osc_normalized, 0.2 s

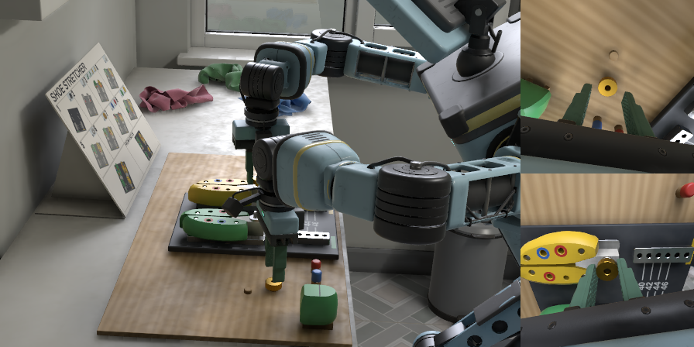R 536 -74 89, 0 0 -100, -98 -21 0, 28. L 493 238 54, 0 0 -100, 26 -96 0, 44. Base. Camera 485 1466 757, 3 -92 -39, -100 -5 3

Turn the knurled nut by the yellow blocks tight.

[0.000, 0.000, 0.000, 0.000, 0.000, -0.007, 0.30, 0.000, 0.000, 0.000, 0.000, 0.000, 0.000, 0.20, 0.000, 0.000, 0.000]
